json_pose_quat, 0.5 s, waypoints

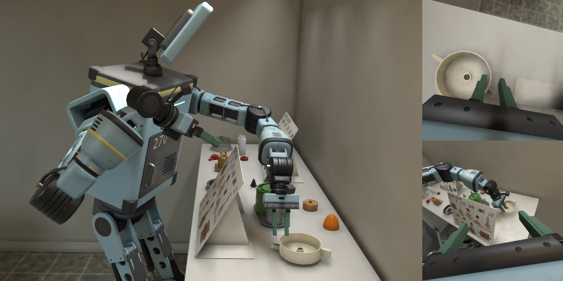R 346 -253 424, 43 71 -56, 86 -52 0, 110. L 538 -67 86, 15 -40 -90, -94 -34 0, 26. Base. Camera 787 -1248 714, -37 89 -26, 92 39 1
{"right": {"position": [0.346, -0.253, 0.424], "rotation": [0.228, -0.770, -0.434, -0.408], "gripper": 0.110}, "left": {"position": [0.538, -0.067, 0.086], "rotation": [0.125, 0.799, -0.560, 0.179], "gripper": 0.026}, "base": [0.000, 0.000, 0.000]}

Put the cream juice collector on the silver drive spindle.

{"left": {"position": [0.539, -0.064, 0.036], "rotation": [0.125, 0.799, -0.560, 0.180]}}
